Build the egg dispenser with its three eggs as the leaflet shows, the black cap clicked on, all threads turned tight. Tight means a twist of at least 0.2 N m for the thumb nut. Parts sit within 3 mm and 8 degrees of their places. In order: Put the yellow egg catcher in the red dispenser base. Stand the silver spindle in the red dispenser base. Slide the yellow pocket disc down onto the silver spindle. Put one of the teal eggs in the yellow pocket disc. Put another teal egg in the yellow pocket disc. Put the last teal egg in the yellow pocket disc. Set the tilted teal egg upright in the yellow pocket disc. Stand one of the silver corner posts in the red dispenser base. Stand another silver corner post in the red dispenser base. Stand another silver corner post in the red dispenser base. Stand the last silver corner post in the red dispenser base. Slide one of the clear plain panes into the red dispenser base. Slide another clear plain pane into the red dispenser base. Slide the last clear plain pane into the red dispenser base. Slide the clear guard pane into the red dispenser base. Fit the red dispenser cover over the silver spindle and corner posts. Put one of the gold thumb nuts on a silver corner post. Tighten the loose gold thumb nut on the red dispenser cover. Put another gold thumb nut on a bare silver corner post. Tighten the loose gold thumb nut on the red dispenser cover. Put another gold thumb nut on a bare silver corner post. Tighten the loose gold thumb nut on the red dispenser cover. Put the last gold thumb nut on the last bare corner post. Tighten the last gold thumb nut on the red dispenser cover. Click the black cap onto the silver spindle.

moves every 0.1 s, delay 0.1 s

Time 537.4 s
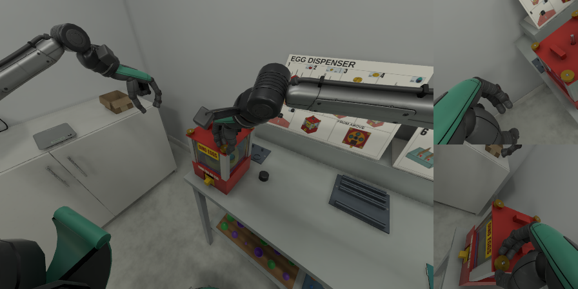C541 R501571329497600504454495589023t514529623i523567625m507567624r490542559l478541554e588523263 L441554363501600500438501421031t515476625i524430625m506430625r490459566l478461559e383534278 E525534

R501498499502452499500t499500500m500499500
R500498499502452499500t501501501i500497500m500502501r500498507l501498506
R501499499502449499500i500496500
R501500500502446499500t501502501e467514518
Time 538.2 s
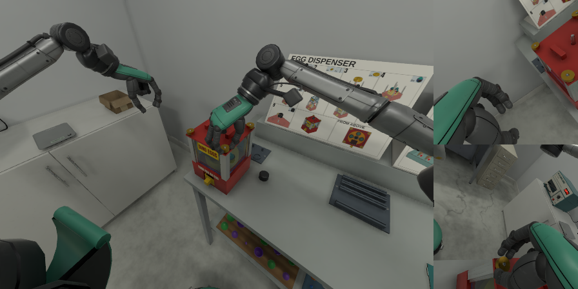C541 R502571328495600504406497465021t516530624i524564625m506568625r490540566l479539560e573535271 L441553362501600500438501421031t515476625i524430625m506430625r490459566l478461559e383534278 E525534

Rt500512497i499496499r500500497l501501497
Rr500500497l501500497
R499500500500508500500t500509498
R499501500499529501500t499503499i500500501m500498500r500500497l500500498
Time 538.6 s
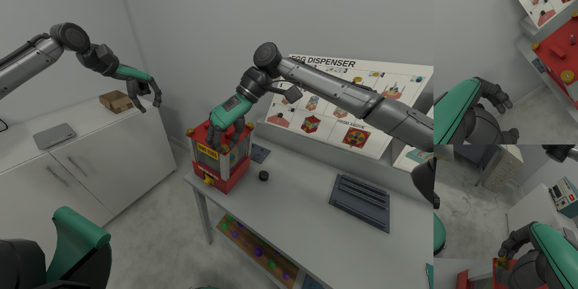C541 R502570328496600504409498460016t516533624i523562624m507566624r490540561l479539555e570534272 L441553363501600500438501421031t515476625i524430625m506430625r490459566l478461559e383534278 E525534

R499501500498546501500r500501498
R499502500498553502500m499499500l500501500e542491480
R498502501498553503500
R499502501498550503500t502505499i500497499m500497499r499501501
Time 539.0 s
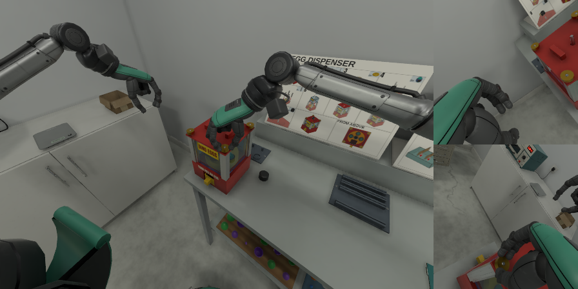C541 R501570328497600504401496513018t514532624i523563625m507566625r490541559l479540554e584533267 L441553363501600500438501421031t515476625i524430625m506430625r490459566l478461559e383534278 E525534

R499501501499547502500
R499501501499546502500t504508498i499496498r500501500
R500501501499546502500t504510498i499496499m500496499r500500499l500501499e494480500
R501501502498548502500t503511497m499495499r500501498
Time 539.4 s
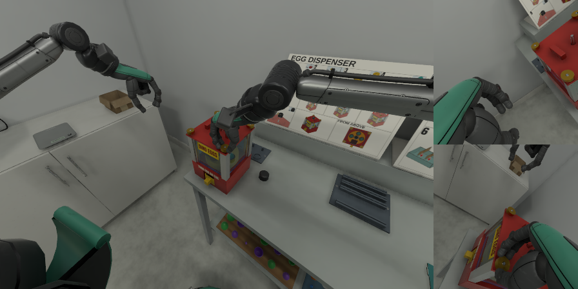C541 R501570328496600504439495579019t514531624i524563625m507567625r490542560l479540554e590522262 L441553362501600500438501421031t515476625i524430625m506430625r490459566l478461559e383534278 E525534

R500500502498552502500t504512497i499494499l500501498
R501500503498555502500t504513496i498493498m499494498r500501498
R501500503498555502500
R501499503498555502500t502508498i499496499m500498499e455501518
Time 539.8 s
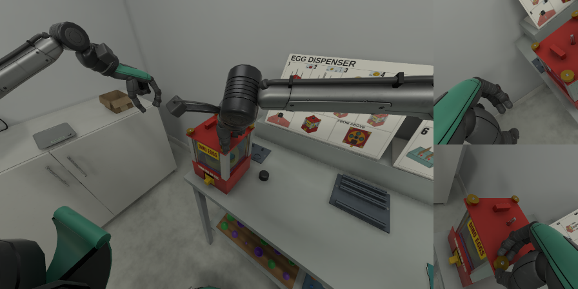C541 R501570329496600503500497600018t514531624i524563625m506565625r490542558l478541553e581516266 L441553362501600500438501421031t515476625i524430625m506430625r490459566l478461559e383534278 E525534

R501499503498556502500t502501500i501500500m500501501r500500501l500500501
R500500502499545501500t503501500i501501500m500504501
R499500501499524500500t505501500i500503500m500505501
Rt503501499i500503500m500504500
